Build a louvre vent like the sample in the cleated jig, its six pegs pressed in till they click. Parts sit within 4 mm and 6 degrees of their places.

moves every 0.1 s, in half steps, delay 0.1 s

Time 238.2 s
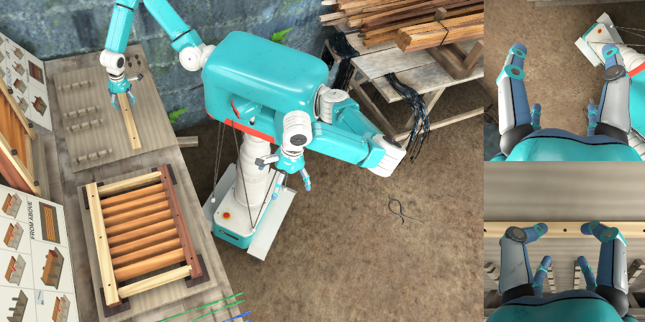C554 R394795536500600500459500409068t500459623i540500623m500541623r459500623e420689578 L544729400500600500411500545126t500573623i573500623m500427623r427500623e609705406

R502540501
R500540500
R500534500502502501500
R500526500
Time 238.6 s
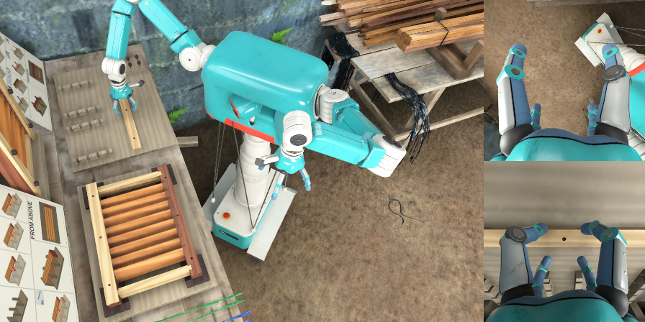C554 R394804536501600500459501409068t500459623i540500623m500541623r459500623e414694576 L544729400500600500411500545126t500573623i573500623m500427623r427500623e609705406

R500518500500500500500
R501510503
hold
hold
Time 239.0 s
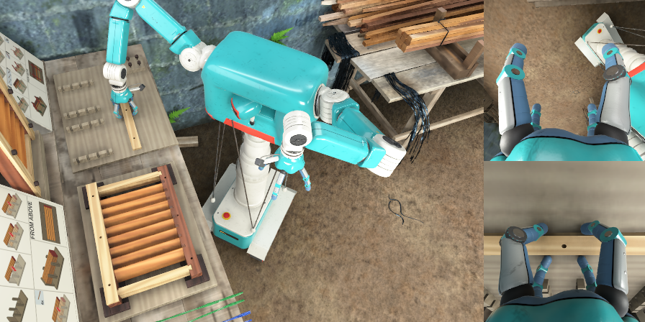C554 R394808535501600501459501409068t500459623i540500623m500541623r460500623e411697575 L544729400500600500411500545126t500573623i573500623m500427623r427500623e609705406

Rt500505500i495500500m500495500r505500500
hold
Rt500505500
Rt500505500i495500500m500496500r505500500
